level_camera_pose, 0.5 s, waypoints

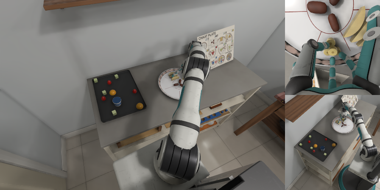R 352 764 804, 0 100 0, 5 0 100, 39, tips 0 -28 147, 109 -35 132, 16 22 147, -16 22 146, -109 -36 133. Base. Camera 1640, 0 79 61, 100 0 0
R588691451500600500505500600039t500500500i500500500m500500500r500500500l500500500 B500500500

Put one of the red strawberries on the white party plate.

R583679450500600500505500600055t500492500i503499498m504506500r495507500l496499496
